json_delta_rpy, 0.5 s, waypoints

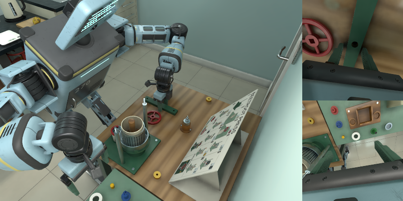R 502 -346 993, 0 0 -100, 0 -100 0, 110. L 410 196 775, 0 0 -100, -1 100 0, 48. Base. Camera 830 -473 1578, -43 58 -69, 82 58 -3

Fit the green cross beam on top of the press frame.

{"right": {"position": {"x": 0.0, "y": 0.1, "z": 0.1}}, "left": {"position": {"x": -0.1, "y": 0.1, "z": 0.5}, "rotation": {"roll": 0.0, "pitch": -0.1, "yaw": 0.0}, "grip": 0.00}, "base": {"forward": -0.2, "left": 0.1, "turn_left": 0.0}}
